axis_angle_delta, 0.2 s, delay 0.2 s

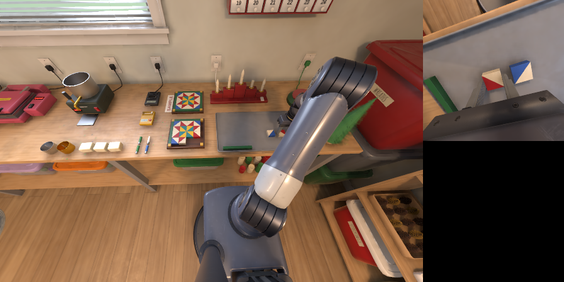R 478 -284 29, 1 0 -100, 2 100 0, 39. Base. Camera 11 149 687, 54 -2 -84, -5 -100 0

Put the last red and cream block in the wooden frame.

position: 0.0 1.0 2.2; gripper: 3.6
base: 0.0 0.0 0.0
